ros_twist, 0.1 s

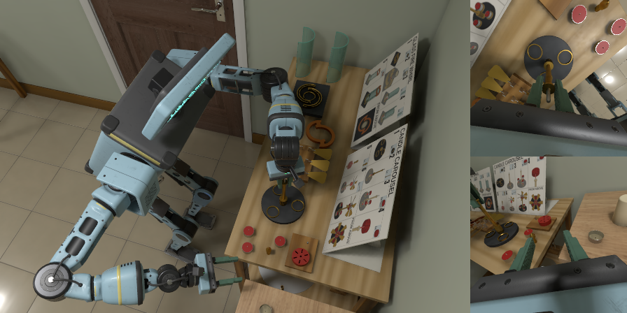R 486 -337 112, 81 53 -27, 55 -84 0, 54. L 537 -22 159, 0 0 -100, -84 -54 0, 21. Base. Camera 706 -661 1311, -26 49 -83, 92 37 -7

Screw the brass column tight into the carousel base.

right_twist: {linear: {x: 0.000, y: 0.000, z: 0.000}, angular: {x: 0.00, y: 0.00, z: 0.00}}
right_gripper: {position: 0.054}
left_twist: {linear: {x: -0.004, y: -0.003, z: -0.001}, angular: {x: -0.01, y: -0.02, z: 2.05}}
left_gripper: {position: 0.031}
cmd_vel: {linear: {x: 0.000, y: 0.000}, angular: {z: 0.00}}
